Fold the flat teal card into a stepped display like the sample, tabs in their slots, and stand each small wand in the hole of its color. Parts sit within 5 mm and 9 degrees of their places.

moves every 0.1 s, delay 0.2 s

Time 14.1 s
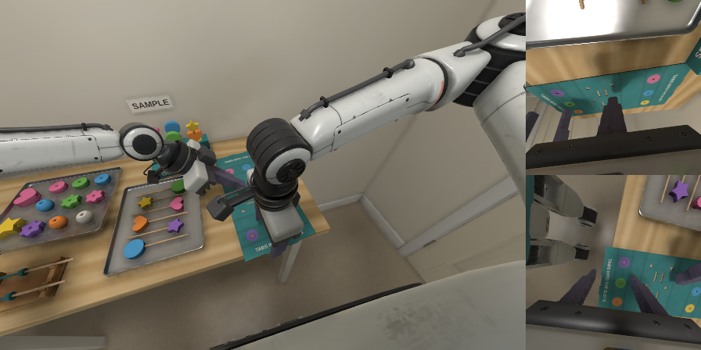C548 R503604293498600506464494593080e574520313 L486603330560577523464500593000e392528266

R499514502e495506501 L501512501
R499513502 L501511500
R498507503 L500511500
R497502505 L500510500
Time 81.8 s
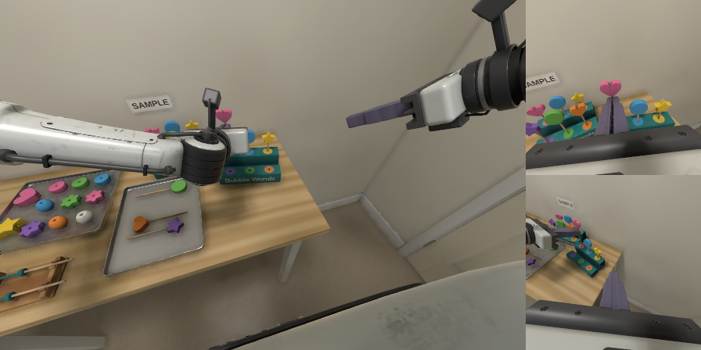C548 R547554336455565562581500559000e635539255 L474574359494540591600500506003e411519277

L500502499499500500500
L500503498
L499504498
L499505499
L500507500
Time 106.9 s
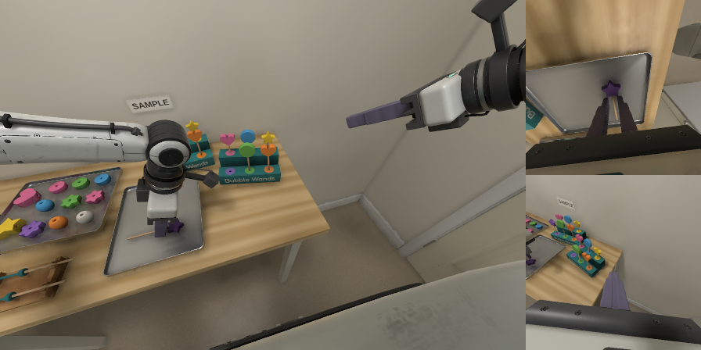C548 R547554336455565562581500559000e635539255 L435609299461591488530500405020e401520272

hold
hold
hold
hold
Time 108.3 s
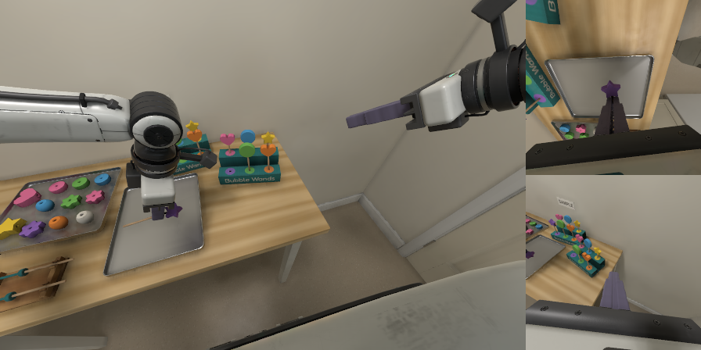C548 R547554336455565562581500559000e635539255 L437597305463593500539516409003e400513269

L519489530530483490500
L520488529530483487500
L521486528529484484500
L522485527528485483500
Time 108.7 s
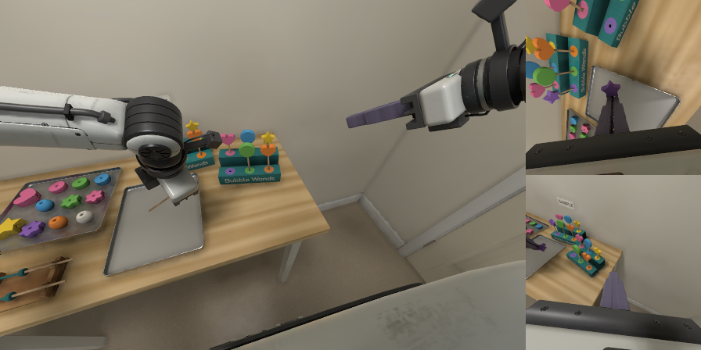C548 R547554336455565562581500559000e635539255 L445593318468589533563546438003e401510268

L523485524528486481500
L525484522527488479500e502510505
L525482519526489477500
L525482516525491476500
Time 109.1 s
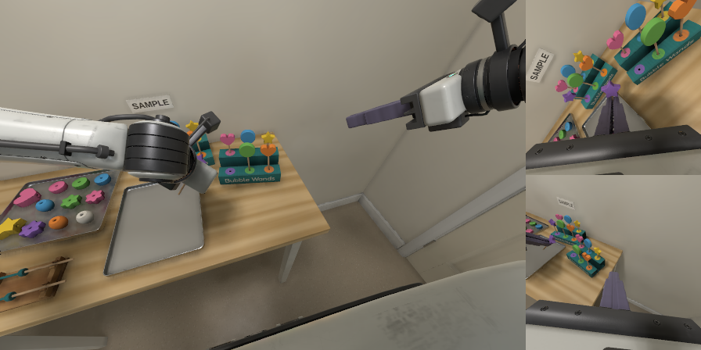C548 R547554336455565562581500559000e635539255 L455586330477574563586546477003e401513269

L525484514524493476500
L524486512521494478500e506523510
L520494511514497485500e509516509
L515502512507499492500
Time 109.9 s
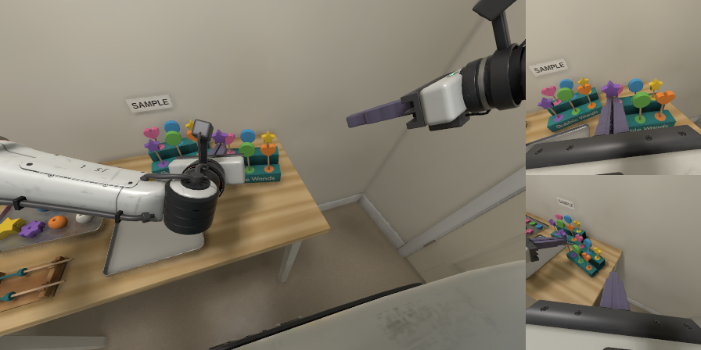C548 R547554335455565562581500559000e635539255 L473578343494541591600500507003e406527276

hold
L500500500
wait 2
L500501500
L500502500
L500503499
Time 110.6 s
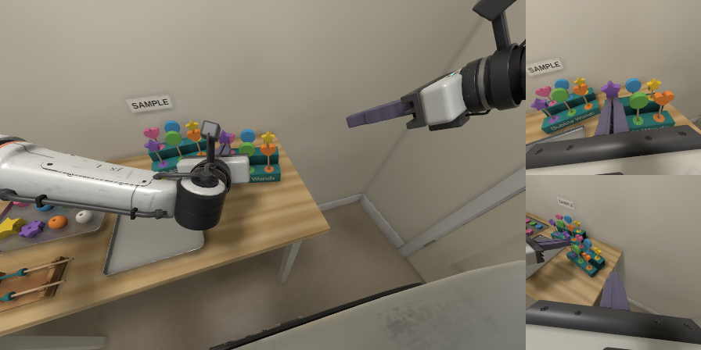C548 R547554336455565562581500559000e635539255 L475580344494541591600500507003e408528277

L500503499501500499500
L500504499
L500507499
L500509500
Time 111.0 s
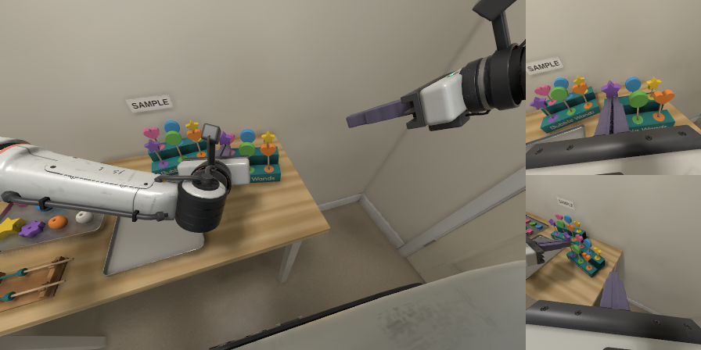C548 R547554336455565562581500559000e635539255 L475581344494540591600499507003e408529278

L500511500
L500516500e503508502
L500519500e506507503
L500517500e504508502
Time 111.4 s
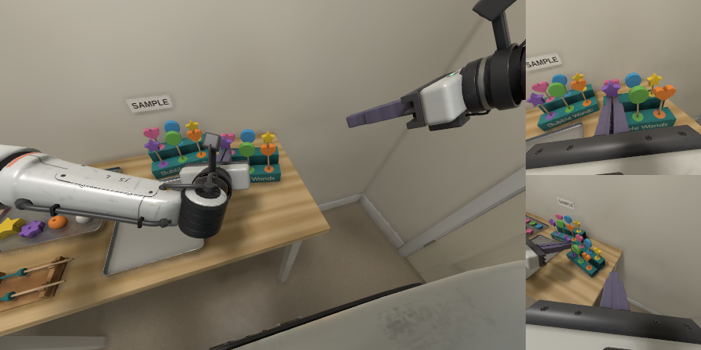C548 R547554336455565562581500559000e635539255 L475585344494540591600499507003e408532278

L500512500
L500506500
L500502500
hold
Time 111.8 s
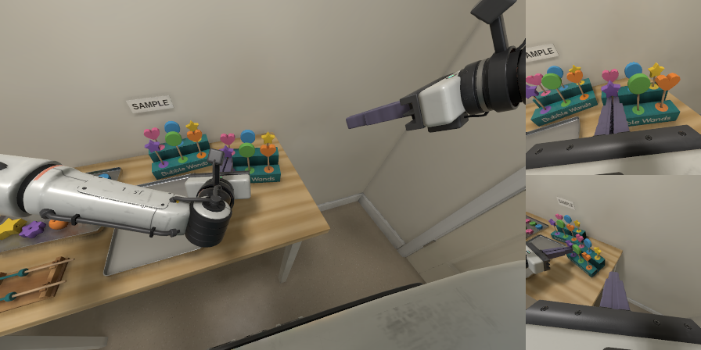C548 R547554335455565562581500559000e635539255 L475592344494540591600499507003e410536279

hold
L500500500500500500517
hold
hold
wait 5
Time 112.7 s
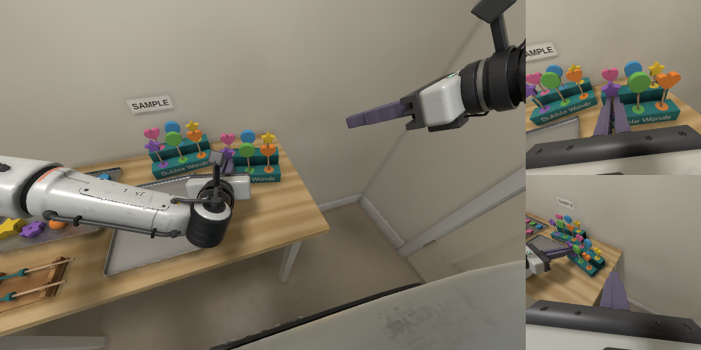C548 R547554336455565562581500559000e635539255 L475593344494540591600499507017e410536279

L500500497
L500500493
L500498487
L501494481
L499487479498500500500
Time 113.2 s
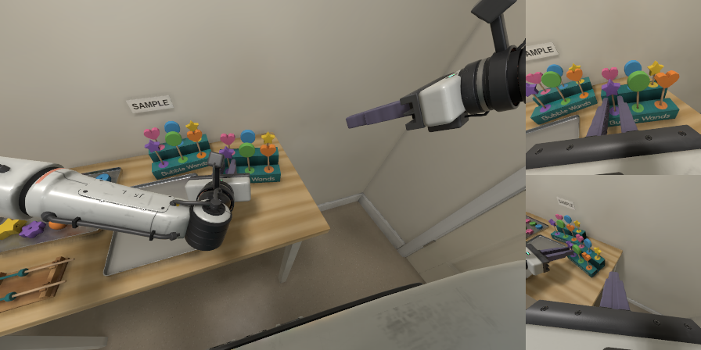C548 R547554336455565562581500559000e635539255 L475593343494540591600499507020e409537279

L493480481495500500500e491481494
L485477485490499499500
L479477488485499499500
L475478489483500499500
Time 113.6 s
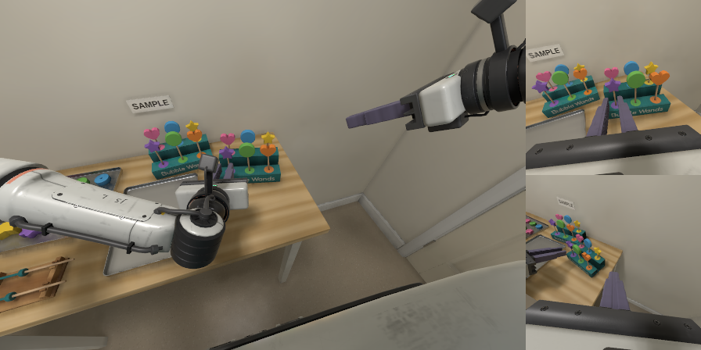C548 R547554335455565562581500559000e635539255 L474587334494543590600499507020e407533277

L474478489482500499500
L474477489482500499500e474474471
L475478489482500499500
L479482490485500499500
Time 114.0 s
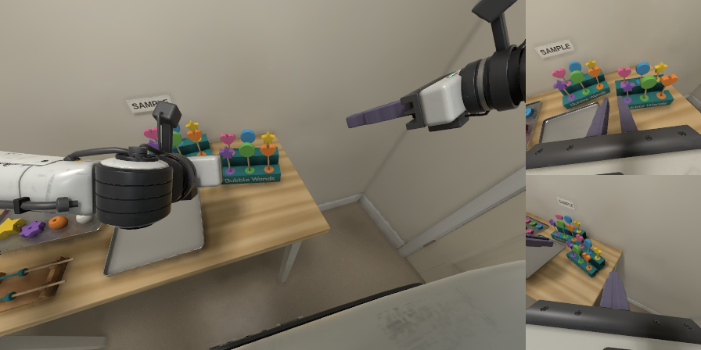C548 R547554336455565562581500559000e635539255 L463577329495564577600499507020e394521266

L486488493490500499500
L493494496494499499500
L497498499
hold
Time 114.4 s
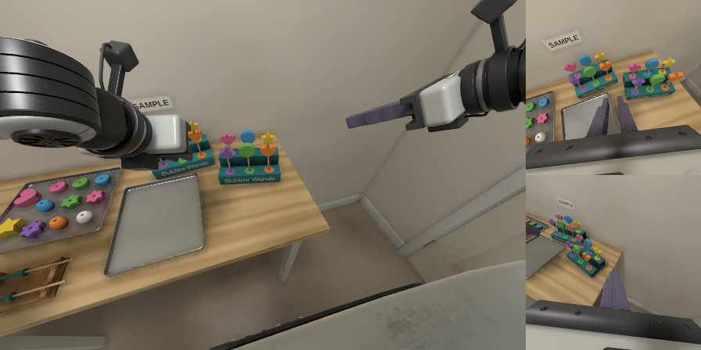C548 R547554336455565562581500559000e635539255 L454569325497579561600499507020e386515257

hold
hold
hold
hold
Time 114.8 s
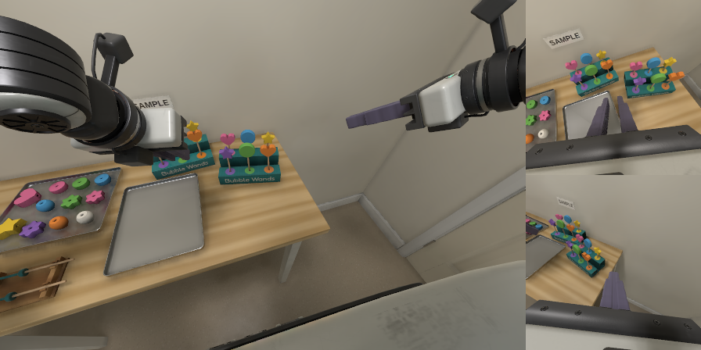C548 R547554336455565562581500559000e635539255 L454568324496580559600499508020e386514257

hold
hold
hold
hold
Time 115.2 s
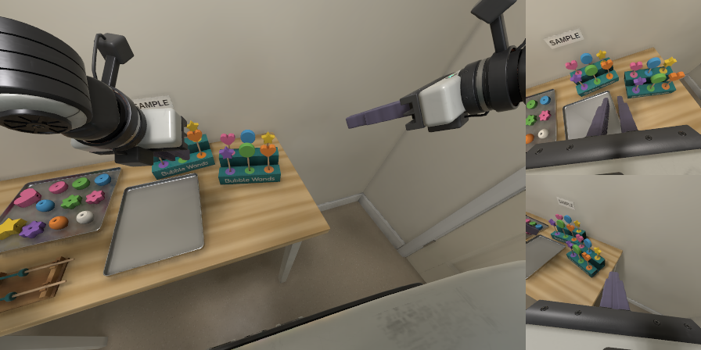C548 R547554336455565562581500559000e635539255 L454569324496580559600499508020e386514257

hold
hold
hold
hold
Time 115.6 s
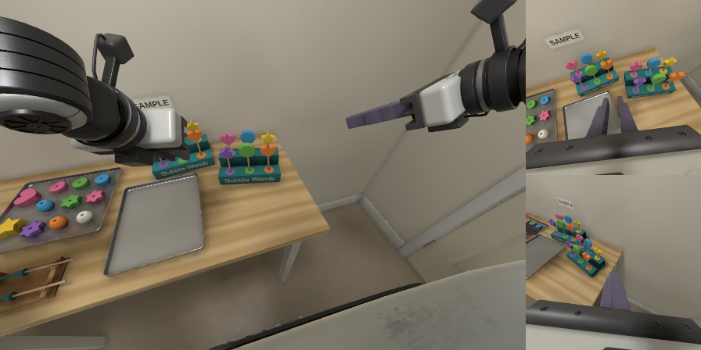C548 R547554336455565562581500559000e635539255 L454569324496580559600499508020e386514257

done
